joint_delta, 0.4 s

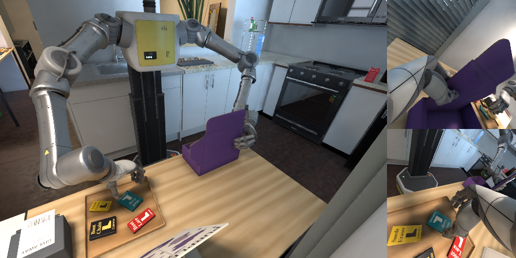R joints 66 49 -108 38 -27 80 43, 635 -364 885, 0 0 -100, -48 88 0, 69, tips 12 9 134, 25 94 135, 7 93 136, -11 94 132. L joints 54 50 -97 85 73 34 81, 680 118 933, -3 -98 -18, -100 3 0, 3, tips 15 -29 134, 24 -48 134, 7 -49 134, -11 -51 132. Torso joints 831. Base. Camera 1098 -416 1397, -69 49 -53, 55 83 5

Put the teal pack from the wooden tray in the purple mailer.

R451440498403515505463500i500500500m500500500r500500500 L500500500500500500500497t501472491i495516491m498511493r500500500 B500500500
